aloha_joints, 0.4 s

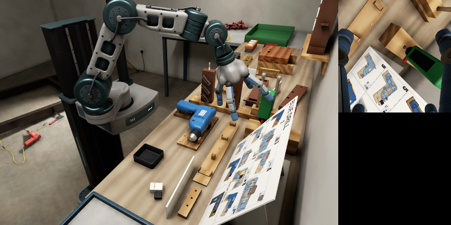R joints 58 -100 22 88 7 44 30, 563 178 201, 39 22 -90, 91 4 40, 160, tips 0 -93 158, 93 0 158, 0 93 158, -93 0 158. Torso joints 576. Base. Camera 803 -537 624, -53 65 -55, 79 62 -3
[1.020, -1.739, 0.376, 1.540, 0.128, 0.771, 0.518, 1.00, 0.000, -0.093, 0.158, 0.093, 0.000, 0.158, 0.000, 0.093, 0.158, -0.093, 0.000, 0.158, 0.576, 0.000, 0.000, 0.000]

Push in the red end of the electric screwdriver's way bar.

[1.141, -1.790, 0.473, 1.735, -0.029, 0.398, 0.535, 1.00, 0.000, -0.093, 0.158, 0.093, 0.000, 0.158, 0.000, 0.093, 0.158, -0.093, 0.000, 0.158, 0.576, 0.000, 0.000, 0.000]
